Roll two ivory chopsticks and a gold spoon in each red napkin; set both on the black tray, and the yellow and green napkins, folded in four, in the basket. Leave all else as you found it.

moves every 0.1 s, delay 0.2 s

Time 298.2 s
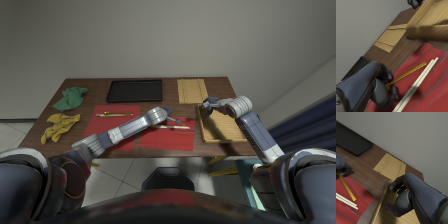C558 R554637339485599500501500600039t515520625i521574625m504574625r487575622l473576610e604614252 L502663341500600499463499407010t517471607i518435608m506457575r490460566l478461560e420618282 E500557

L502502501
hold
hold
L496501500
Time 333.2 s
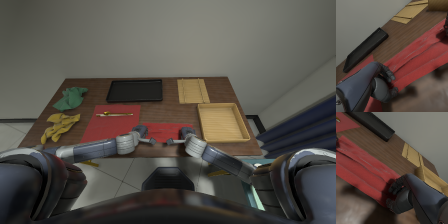C558 R523666308495600496505504600021t515531624i521566625m504567625r487566622l473568610e596621249 L466666310504600495494495400019t515469623i521435625m504433625r488436622l472433609e388598265 E500557

Rt500502500i500499500r500495500l500496500 L500502499t500499500
R500502499499500500500t500507498i500497499m500499500l500495500 Lt500501501i500499500m500500501l501501500
Rt501508498i500496499 Lt500503501i500499501r500501500
Rt500505499 Lt500503501l500501500
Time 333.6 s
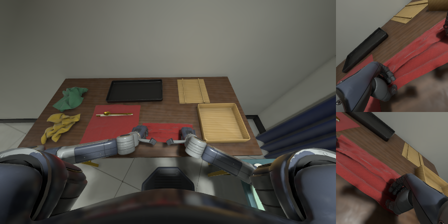C558 R523666308495600496505504600021t515529624i521565625m504566625r487563622l473566610e596621249 L467666311504600496494496400010t515463622i521439624m504436624r488439622l472436609e388599265 E500557

Rt500501500i500499500 Lt500503501i500499501r500501500l500501500
R500501498 L500501498i500498501
R500501497500500500500t500496501i500502501m500502501r500502500l500502500 L500502497t500504501i500496501m500498501r500498500l500498500
R500501495501500500500t500490501i500507501m500505501r500508500l500508500 L500502495500500500500t500508501i500493501m500495501r500492500l500493500
R500501495t500488501i500509501m500507501r500510500l500509500 L500502494501500500500t500510501i500491501m500493501r500490500l500490500
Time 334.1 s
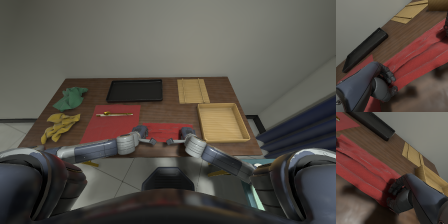C558 R523666308495600496505505600013t516535623i521562624m504564624r487561622l473563610e596621249 L467666311505600496494496400014t515466623i521438625m504436624r488440622l472438609e388599265 E500557

R500502495501500500500l500507500e505495503 L499502495501500500500t500507500i500493500m500495501
R500502495t500492500i500509500m500508501r500507500l500507500e507494507 L499502495501500500500t500507500i500489500m500492501r500492500l500492500
R500502496501500500500i500509500m500508501e506495507 L500503496t500504500i500492500r500496500l500496500
R500502496501500500500t500494500i500511500m499510501r500505500l500506500 L500503496501500500500t500506500i500489500m499490501r500494500l500494500
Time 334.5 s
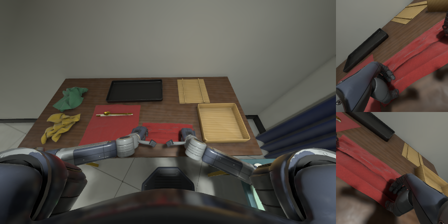C558 R523666307495600498505503600031t515524624i521569625m504570624r487571622l473572610e597620250 L467666309505600497494498400030t515476624i521432625m504431625r488430622l472428609e388599264 E500557

R500502496501500500500t500494500i500510500m499511501r500505500l500505500 L500502495t500505500i500491500m499490501
R501502496t500495500i500509500m500511501r500505500l500505500e504497504 L499503495t500509500i500490500m499488501r500494500l500494500
R501502496501500500500t500494501i500508500m500512501r500506500l500505500e505496507 L499503496501500500500t500509500i500496500m500489501r500495500l500495500
R500502496i500501500m500511501l500504500 L499503496t500511500i500499500m500488501r500495500l500495500
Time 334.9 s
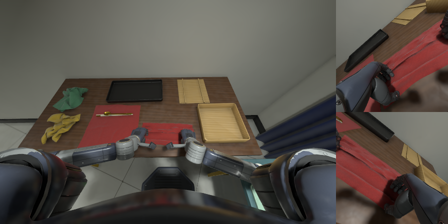C558 R523667306495600500505500600047t515517624i521581625m504577624r487577622l473580610e599618252 L467666308505600499494500400045t515481624i521420625m504423624r488423622l472421610e387599262 E500557

R500502496501500500500t500492500i500500501m500511501r500506500l500503500 L500503496t500512500i500499500m500489501r500494500l500495500
R500503495t500491500i500499500r500504500l500504500e503497505 L499503495500499500500t500511500m500491501l500496500
R500503495t500488500i500503500m500507500r500505500e503496507 L499503495t500510499i500496500m500491500r500494500l501497500
R500503495t500490500m500504500l500503499e502498505 L499503496500500500500t500508499m500492500l501497499
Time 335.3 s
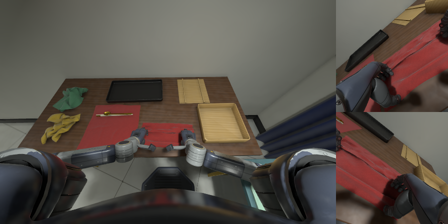C558 R523666304495600502505499600061t515513624i521586625m504590625r487584622l473586610e600617254 L466666307505600501494501400063t515492624i521416625m504412625r487417622l472414610e387599261 E500557

R500503496t500492500m500501500l500502499 L499503496m500494500
Rt500496500m500503500 Lt501507500m500497501
Rt500505500i500497500m500499500r500498500l500499500 Lt501506500m500496501
Rt500512500i500495500m500497500 Lt500497501i500503501m500500501r500505500l499503500
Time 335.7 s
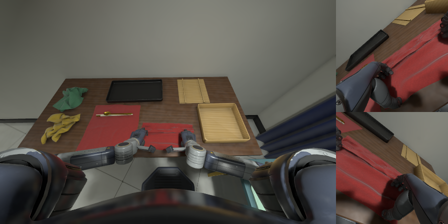C558 R523666303495600502505499600076t515502624i521589625m504596625r487589622l473590609e601616256 L466666305505600501495501400072t515496624i521412625m504407625r487411622l473411609e387599260 E500557

Rt501514500i500494500m500496500r500498500 L500503498t500489500i500506500m500503500l499503500
Rt501513500m500495500r500498500l499499500 L500503499t500486500i500506500m500505500l499501499
Rt501509500i500497500m500496500r500496500l499497500
Rt500505500i500498500m500496501r500495500l500495500 Li500503500m500505500r500503500l499499498
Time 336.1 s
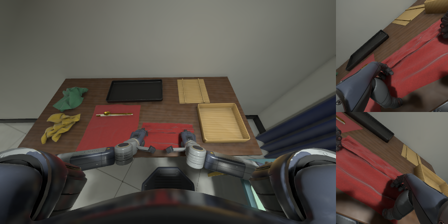C558 R523666303495600501505499600067t515507624i521584625m504594625r487587622l473589609e601616256 L466666305505600501495502400071t515496624i521415626m504406625r487415622l473416611e387599260 E500557

Ri500498500m500496501r500496500 Lm500505500r500504500l499501498
R501503500r500497500l500497500 Lt500496500i500502500r500504500
Rt500502500r500498500 Lm500504501r500504500l500502499
Rr500498500l500498500 Li500501500
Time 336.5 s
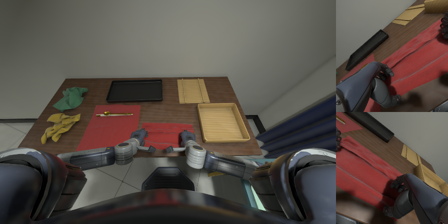C558 R523666303495600501505499600059t515512624i521581625m504590625r487582622l473584609e601616256 L466666305505600501494501400059t515490624i521420625m504411624r488418622l473418610e387599260 E500557

Rt500501500m500498500 Lt500498500
R501500500 L500500499r500501500l500501500
R501497500 L500497499
R500494500r500499500 L500494499m500502500r500501500l500501500
R500492499i500499500m500499500 L500492499t500499500
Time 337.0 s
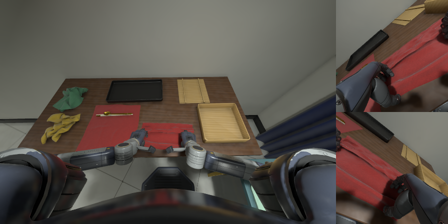C558 R523666303495600501505499600057t515513624i521580625m504589625r487579622l473581609e601616256 L466666305505600501495501400056t515488624i521421625m504413625r488422622l473420609e387599260 E500557

R500494497t500499500i500501500r500501500l500501501 L500494499t500501500i500499500r500498500l500498501
R501497497t500498500i500502500m500497500r500503500l500503500 L500497499i500498500m500502500r500496500l500497501
R501499497i500503500m500496500r500504500l500504500 L500499499500500501500t500502500i500497500r500494500l500496500
R501499497t500503500i500497500m500496500r500499500l500498500e502497506 L500499499t500497500i500502500m500504500r500501500l500501500
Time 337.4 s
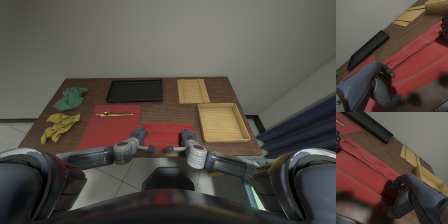C558 R523663302495600502505499600056t515513624i521580625m504587625r487579622l473582609e601616256 L466664305505600501495501400055t515488624i521421625m504415625r488422622l472420609e386598260 E500557

R500499496m500495500e502497507 L500499499500500501500t500496500m500505500
R500499496t500505500i500495500m500495500r500495500l500495500 L500499499t500494500i500505500m500505500r500505500l500504500
R501499496t500504500i500495500m500495500r500495500l500496500 L500499499t500495500i500505500m500505500r500505500l500504500
R501499496t500504500i500495500m500495500r500495500l500496500 L500499499501500501500t500496500i500505500m500505500r500505500
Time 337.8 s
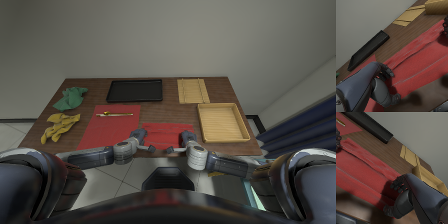C558 R523663301495600502505499600052t515514624i521579625m504582625r487580622l473582609e602615257 L466663305504600501495501400051t515486624i521421625m504419625r488420622l472419610e387598260 E500557

R501500497t500504500i500496500m500495500r500496500l500496500e501498503 Lt500497500m500505500l500504500
R501500498t500499500i500499500m500499500e501497507 Lt500499500i500501500m499500500
Rt500504500i500497500m500499500e501496509 Lt500494500i500503500m500501500e500498504
Rt500502500i500499500m500498500e501496509 Lt500499500i500501500
